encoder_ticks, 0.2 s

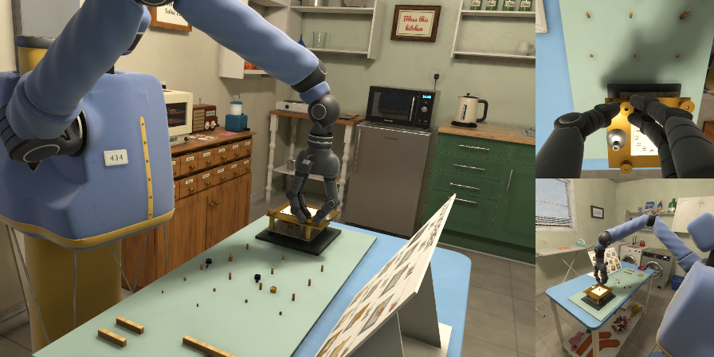R joints 130 4 -117 102 -59 35 4, 673 143 104, -1 -1 -100, -100 -7 1, 13, tips 0 -19 177, 15 17 178, -15 16 178. Torso joints 454. Base. Camera 1141 -782 472, -53 81 -26, 82 57 8
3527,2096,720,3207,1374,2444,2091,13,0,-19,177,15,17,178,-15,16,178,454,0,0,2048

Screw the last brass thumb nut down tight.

3503,2110,754,3205,1333,2429,2361,0,0,-11,174,15,12,176,-15,10,176,454,0,0,2048
